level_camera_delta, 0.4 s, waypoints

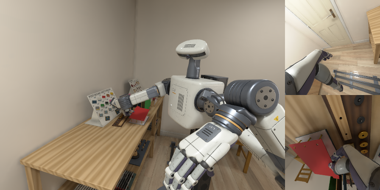R -66 519 1320, 94 5 32, -10 98 15, 0, tips 15 41 123, 23 51 125, 6 51 125, -10 43 56, -22 42 51. L 125 257 266, 0 100 0, 95 0 32, 96, tips 15 12 123, 21 -106 124, 4 -106 125, -13 -107 122, -28 -104 102. Base. Camera 590, 1 25 97, 100 -5 0

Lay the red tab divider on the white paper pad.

R499506498t506541473i493474485m498477484r500500500l501499500 L500500500 B500500500
